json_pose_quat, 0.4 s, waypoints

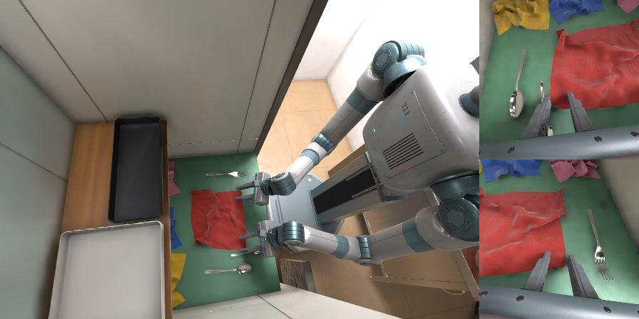R 540 -9 823, 54 -15 -83, -25 -97 1, 38. L 551 206 822, 55 0 -83, 0 -100 0, 36. Base. Camera 696 257 1850, -16 -38 -91, -98 13 12
{"right": {"position": [0.540, -0.009, 0.823], "rotation": [0.041, 0.949, -0.118, 0.291], "gripper": 0.038}, "left": {"position": [0.551, 0.206, 0.822], "rotation": [0.001, -0.957, 0.002, -0.289], "gripper": 0.036}, "base": [0.000, 0.000, 0.000]}

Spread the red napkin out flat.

{"right": {"position": [0.540, -0.009, 0.817], "gripper": 0.030}, "left": {"position": [0.551, 0.206, 0.814], "gripper": 0.028}}
